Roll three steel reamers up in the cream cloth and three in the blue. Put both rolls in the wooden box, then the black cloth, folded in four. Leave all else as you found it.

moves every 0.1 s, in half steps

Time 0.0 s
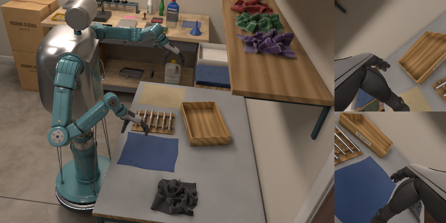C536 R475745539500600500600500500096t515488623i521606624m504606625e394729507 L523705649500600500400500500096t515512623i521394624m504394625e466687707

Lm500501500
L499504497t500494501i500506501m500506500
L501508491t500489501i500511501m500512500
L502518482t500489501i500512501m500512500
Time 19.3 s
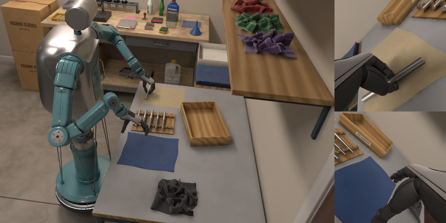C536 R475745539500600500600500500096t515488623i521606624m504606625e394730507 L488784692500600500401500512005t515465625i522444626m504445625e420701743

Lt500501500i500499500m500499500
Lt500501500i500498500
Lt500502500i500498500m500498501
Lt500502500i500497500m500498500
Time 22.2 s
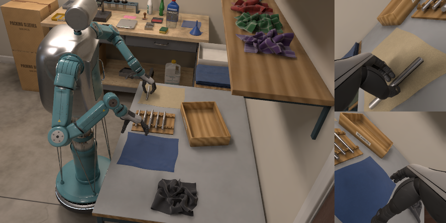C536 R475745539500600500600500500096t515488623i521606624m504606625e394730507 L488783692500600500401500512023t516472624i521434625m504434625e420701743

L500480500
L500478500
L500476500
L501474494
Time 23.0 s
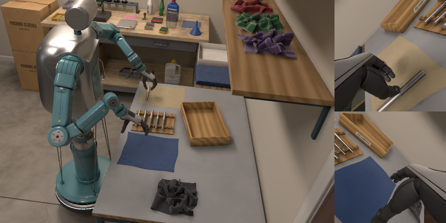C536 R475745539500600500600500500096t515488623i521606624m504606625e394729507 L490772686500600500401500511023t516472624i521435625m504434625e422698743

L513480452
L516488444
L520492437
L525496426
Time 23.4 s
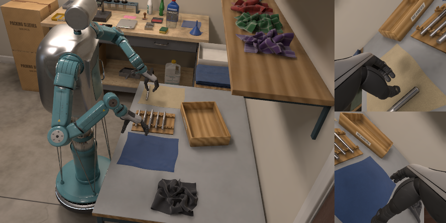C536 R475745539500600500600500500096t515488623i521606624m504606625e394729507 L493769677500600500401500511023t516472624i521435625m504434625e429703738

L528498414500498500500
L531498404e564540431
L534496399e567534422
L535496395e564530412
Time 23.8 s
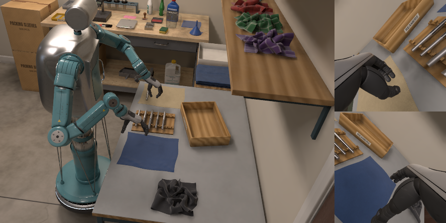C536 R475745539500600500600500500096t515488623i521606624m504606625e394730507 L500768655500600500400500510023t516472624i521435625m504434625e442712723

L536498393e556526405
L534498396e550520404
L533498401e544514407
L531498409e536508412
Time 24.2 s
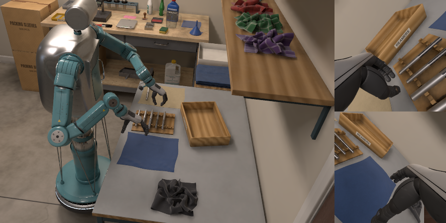C536 R475745539500600500600500500096t515488623i521606624m504606625e394729507 L507768633499600500400499510023t516472624i521435625m504434625e453716703

L526498420e528504421
L521498435e519500434
L515500448
L513504461
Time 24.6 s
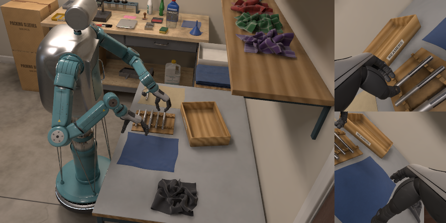C536 R475745539500600500600500500096t515488623i521606624m504606625e394729507 L512768618499600500400499510023t516472624i521435625m504434625e458716689

L509510470
L508518476
L506524478
L504528482
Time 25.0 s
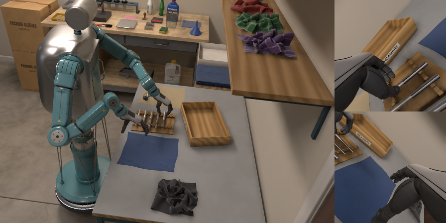C536 R475745539500600500600500500096t515488623i521606624m504606625e394729507 L514771613500600500400500510023t516472624i521435625m504434625e458717682

L504530486
L502528489
L503524492
L500520496
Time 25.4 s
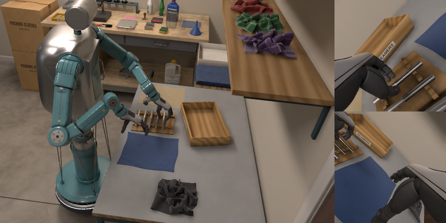C536 R475745539500600500600500500096t515488623i521606624m504606625e394729507 L514777610500600500400500510023t516472624i521435625m504434625e457719678

L500518500
L500516500
L500516500
L500512500
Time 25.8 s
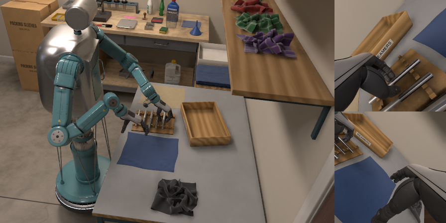C536 R475745539500600500600500500096t515488623i521606624m504606625e394729507 L514781610500600500400500510023t516472624i521435625m504434625e456720677

L500506500
L500502500
hold
hold
Lt500495500i500504500m500505500
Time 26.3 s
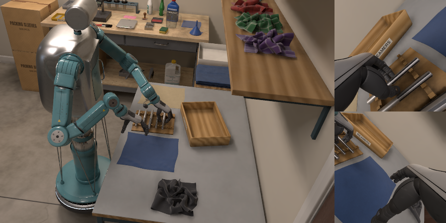C536 R475745539500600500600500500096t515488623i521606624m504606625e394729507 L514781610500600500400500510022t516472624i521435625m504434625e456721677

hold
Lt500495500i500505500m500505500
Lt500495500i500505500m500505500
Lt499496500i500505500m500505500
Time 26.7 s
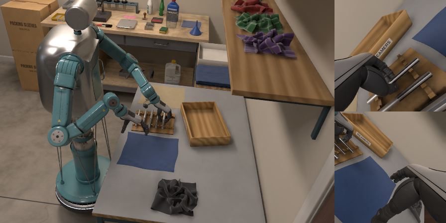C536 R475745539500600500600500500096t515488623i521606624m504606625e394729507 L514781610500600500400500510010t516465625i521440626m504441626e456721677

Lt500498499i500501499m500501499
Lt501490496i500506497m500503498
L500500500t502483493i500510496m500505497
Lt502478491i499514495m501508497
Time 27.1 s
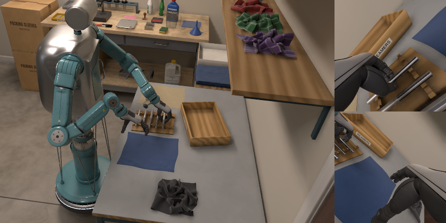C536 R475745539500600500600500500096t515488623i521606624m504606625e394729507 L514782610500600500400500510003t516461623i521443624m504442625e456721677

Lt503475488i499517492m501509495
Lt502480490i499514493
Li499515494m500504499
Lt503484492i499514494m500503499
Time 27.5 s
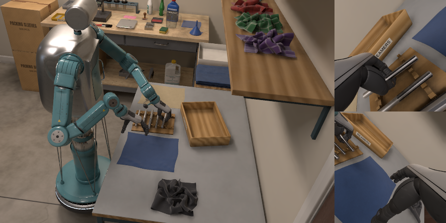C536 R475745539500600500600500500096t515488623i521606624m504606625e394729507 L514782610500600500400500510000t515453620i520446624m505448622e456721677

Lt503485493
Lt503486494i500513495m500503499
L500498500t502489496i499510496m500502500
L500494500t502491497i499510497
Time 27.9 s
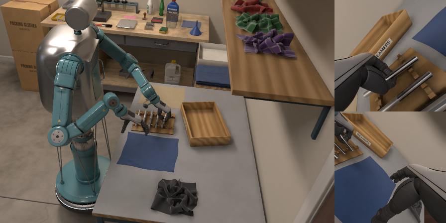C536 R475745539500600500600500500096t515488623i521606624m504606625e394729507 L514781610500600500401500510000t515454621i521446624m504448623e456721677

L500490500t502492497i499509497
L500484500t501494498i500508498m500501500
L500482500t501496499i500506498e509490505
L500480500t501498500i499505499m500500501
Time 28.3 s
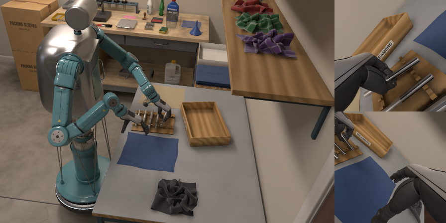C536 R475745539500600500600500500096t515488623i521606624m504606625e394729507 L514778610500600500401500510000t515456622i522446625m504448624e457719678

L499482502t501499500i499503499m500499501
L499482506t500500501i499502499
L498482511t500501500i500502499
L496482514t500501500i500501500
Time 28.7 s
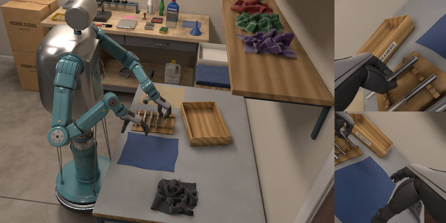C536 R475745539500600500600500500096t515488623i521606624m504606625e394729507 L514775611500600500400500510000t515458623i521446625m504447625e458718680

L495484520
L494484525t501501500m500499500
L492488528t501501501i501500500
L491492530
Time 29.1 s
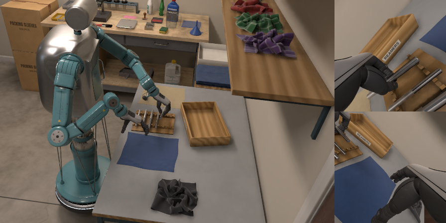C536 R475745539500600500600500500096t515488623i521606624m504606625e394729507 L513772617500600500400500510000t515461624i521446625m504446625e457718686

L490494531
L490496536i499500500
L489498545e491496544
L486500553e489494552
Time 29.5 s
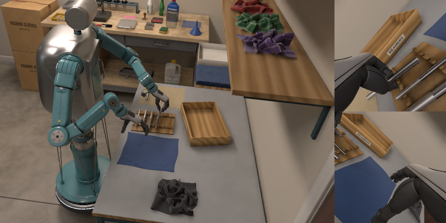C536 R475745539500600500600500500096t515488623i521606624m504606625e394729507 L510771625500600500400500510001t515461625i521445625m504445625e455718694

L484500560e485494559
L481500568e478492566
L480500574500502500500
L479500579
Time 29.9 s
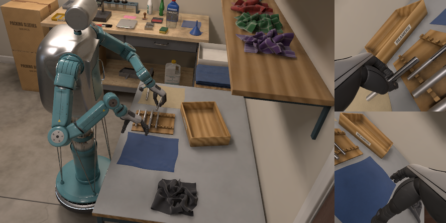C536 R475745539500600500600500500096t515488623i521606624m504606625e394729507 L507771638500600500401500511001t515461625i521445625m504445625e451716708

L480500582502502501500
L480500582t500499500
L480498582500502500500
L480500582e459468566
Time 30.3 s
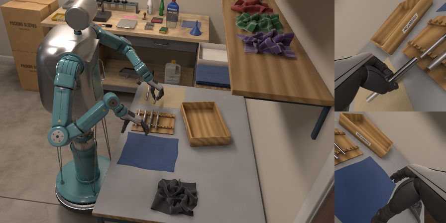C536 R475745539500600500600500500096t515488623i521606624m504606625e394729507 L502772658500600500401500512002t515462625i521445626m504445625e442713722

L481500580500502500500
L484500575
L486500569
L487500563501502503500
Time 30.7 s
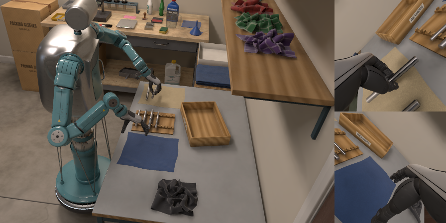C536 R475745539500600500600500500096t515488623i521606624m504606625e394729507 L498772673500600500401500513002t515462625i521445626m504445625e434706734

L491500553
L494500543
L495500535
L495502530
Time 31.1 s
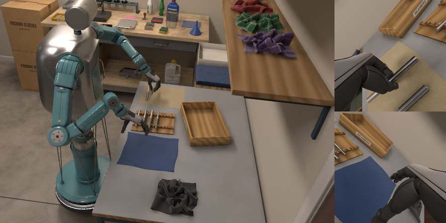C536 R475745539500600500600500500096t515488623i521606624m504606625e394729507 L497772682499600500401499514002t515462625i521445626m504445625e428702739

L498506527
L500512523500502500500
L499516521
L499518521
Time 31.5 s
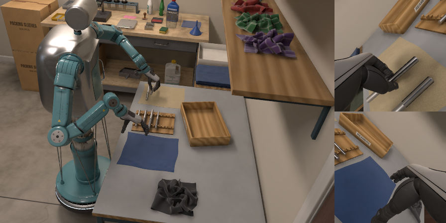C536 R475745539500600500600500500096t515488623i521606624m504606625e394729507 L497775687499600500401499515002t515462625i521445626m504445625e426700741

L498518518
L499518516
L500518512
L500516507
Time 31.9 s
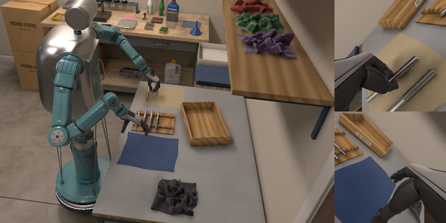C536 R475745539500600500600500500096t515488623i521606624m504606625e394729507 L497779690499600500401499515002t515462625i521445626m504445625e425701741

L500514504
L500512500
L498512499
L500512500
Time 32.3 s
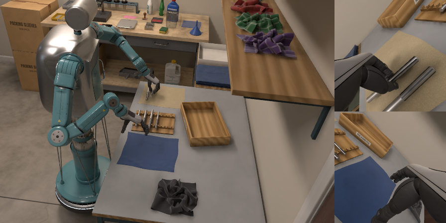C536 R475745539500600500600500500096t515488623i521606624m504606625e394729507 L497782691499600500401499515002t515462625i521445626m504445625e425702740

L500510500
L500508500
L500504500
Le504496500
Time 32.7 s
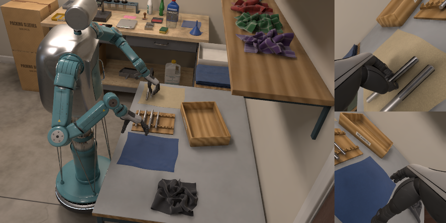C536 R475745539500600500600500500096t515488623i521606624m504606625e394729507 L496784691499600500401499515002t515462625i521445626m504445625e425703740

hold
hold
hold
L500500500t500499500
Lt499500500i500501500m500501500
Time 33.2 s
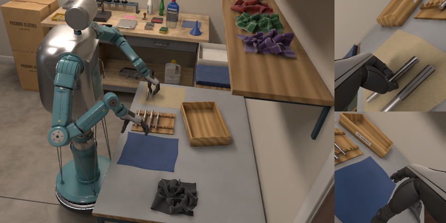C536 R475745539500600500600500500096t515488623i521606624m504606625e394729507 L497784691499600500401499515002t515462625i521445626m504445625e425703740

Lt500501500i500499500m500499500
Lt500502500i500498500m500498500
Lt500502500i500497500m500497500
Lt500503500i500496500m500497500
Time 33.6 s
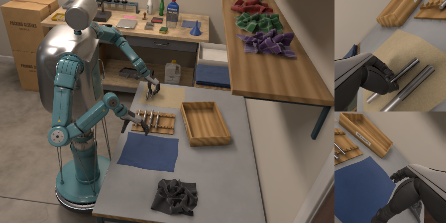C536 R475745539500600500600500500096t515488623i521606624m504606625e394729507 L497784691499600500401499515007t515465625i521443626m504442626e426703740

Lt500508499i500492499m500492499
Li500492499m500492499
Lt500506499
Lt500501500i500500501m500500501
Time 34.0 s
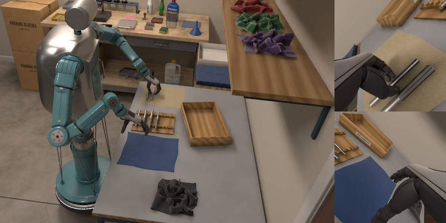C536 R475745539500600500600500500096t515488623i521606624m504606625e394729507 L497784690499600500401499515023t515472624i521434625m504434625e426703740

Lt500499500
Lt500498500m500502500
hold
hold
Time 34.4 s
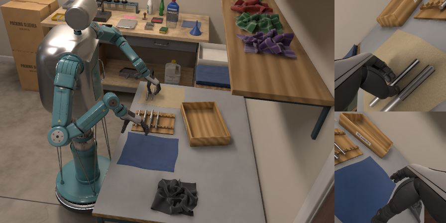C536 R475745539500600500600500500096t515488623i521606624m504606625e394729507 L497784690499600500401499515020t515471624i521436626m504436625e426703740

L500496500
L500492500
L500484500
L500480500
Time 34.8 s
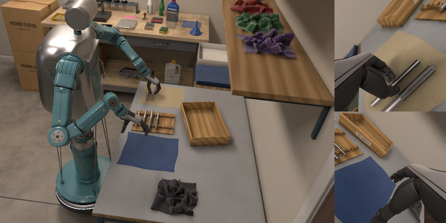C536 R475745539500600500600500500096t515488623i521606624m504606625e394729507 L497782691499600500401499515020t515471624i521436626m504436625e425702740

L500476500
L501476498
L500474493
L501472487
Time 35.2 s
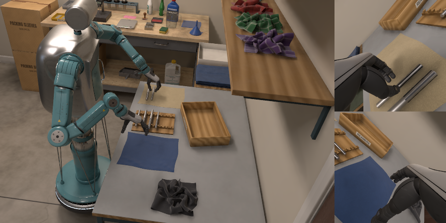C536 R475745539500600500600500500096t515488623i521606624m504606625e394729507 L497777690500600500401500515020t515471624i521436626m504436625e425700742

L502470473500498500500
L504470463
L506474457500498500500
L506480452500498500500
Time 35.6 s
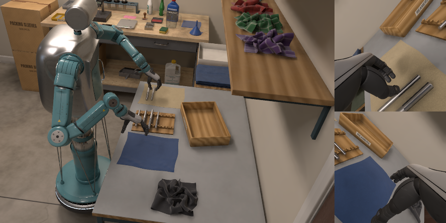C536 R475745539500600500600500500096t515488623i521606624m504606625e394729507 L497771683500600500401500513020t515471624i521436626m504436625e428701740

L505488447500496500500
L506494438e535522470
L508496427e541526460
L509496416e545532450
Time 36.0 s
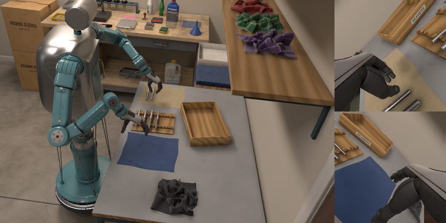C536 R475745539500600500600500500096t515488623i521606624m504606625e394729507 L499769670500600500401500512020t515471624i521436626m504436625e435706733

L509496406500498500500e547536440
L507498401e549536429
L508498399e547534423
L509498398e546530418
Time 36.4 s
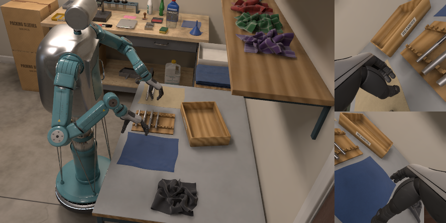C536 R475745539500600500600500500096t515488623i521606624m504606625e394729507 L500768652499600500401499511020t515471624i521436626m504436625e445713719

L510498400e543526416
L510498405e536520416
L507498413498498499500e528514421
L506498422e524510428
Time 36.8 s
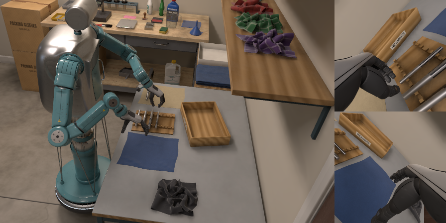C536 R475745539500600500600500500096t515488623i521606624m504606625e394729507 L503768629499600500401499510020t515471624i521436626m504436625e453717701

L505500435e518506441
L506502449
L504504463
L503510472
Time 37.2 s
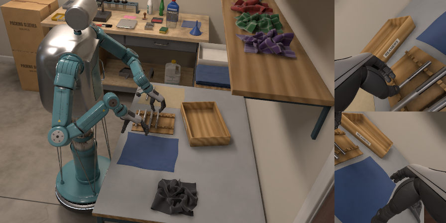C536 R475745539500600500600500500096t515488623i521606624m504606625e394729507 L504768617500600500400500510020t515471624i521436626m504436625e456719690

L503518476
L502524478
L502528482
L502530485
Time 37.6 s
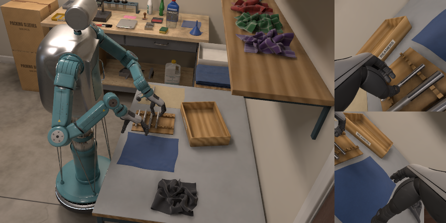C536 R475745539500600500600500500096t515488623i521606624m504606625e394729507 L504773612500600500400500510020t515471624i521436626m504436625e456720685

L502528489
L500524493
L499522497
L500518500
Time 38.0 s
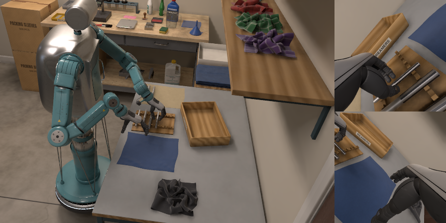C536 R475745539500600500600500500096t515488623i521606624m504606625e394729507 L504778611500600500400500510020t515471624i521436626m504436625e454722682

L500516500
L500514500
L500510500
L500508500
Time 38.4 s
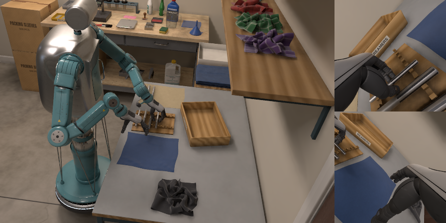C536 R475745539500600500600500500096t515488623i521606624m504606625e394729507 L504781611500600500400500510020t515471624i521436626m504436625e453723682

hold
hold
hold
Lt500496500i500507499m500505500
hold
